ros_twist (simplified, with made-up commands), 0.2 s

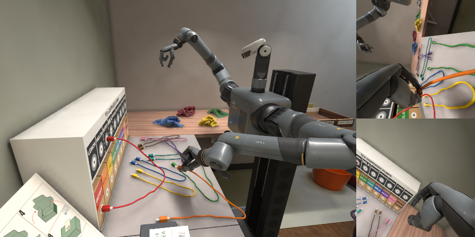R 463 -350 501, 14 7 -99, 99 2 14, 12, tips 17 26 124, 25 66 125, 6 44 75, -13 40 67. L 430 187 118, 66 -25 -71, 15 97 -20, 2, tips 15 -34 124, 25 -59 125, 6 -45 63, -14 -43 56. Base. Camera 537 851 567, -12 -94 -33, -99 13 1

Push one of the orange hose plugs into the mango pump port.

right_twist: {linear: {x: 0.000, y: 0.000, z: 0.000}, angular: {x: 0.00, y: 0.00, z: 0.00}}
right_gripper: {position: 0.012}
right_thumb: {thumb_x: 0.000, thumb_y: 0.000, thumb_z: 0.000}
right_index: {index_x: 0.000, index_y: 0.000, index_z: 0.000}
right_middle: {middle_x: 0.000, middle_y: 0.000, middle_z: 0.000}
right_ring: {ring_x: 0.000, ring_y: 0.000, ring_z: 0.000}
left_twist: {linear: {x: 0.086, y: -0.001, z: 0.055}, angular: {x: -0.01, y: 0.08, z: -0.09}}
left_gripper: {position: 0.000}
left_thumb: {thumb_x: 0.000, thumb_y: 0.000, thumb_z: 0.000}
left_index: {index_x: 0.000, index_y: 0.000, index_z: 0.000}
left_middle: {middle_x: 0.000, middle_y: 0.000, middle_z: 0.000}
left_ring: {ring_x: 0.000, ring_y: 0.000, ring_z: 0.000}
cmd_vel: {linear: {x: 0.000, y: 0.000}, angular: {z: 0.00}}
